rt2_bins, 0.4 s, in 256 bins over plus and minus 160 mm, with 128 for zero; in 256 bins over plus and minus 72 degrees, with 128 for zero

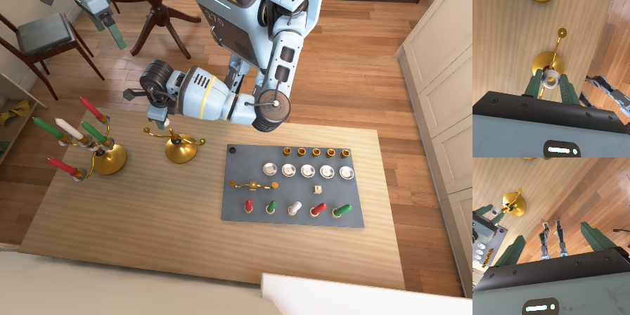R 490 -93 404, 0 0 -100, 0 -100 0, 110. L 536 121 212, 16 -20 -97, -81 -59 -1, 35. Base. Camera 659 614 837, -29 -31 -91, -69 72 -3

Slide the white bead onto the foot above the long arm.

0 128 128 128 128 128 128 0 124 133 108 128 128 128 186 128 128 128
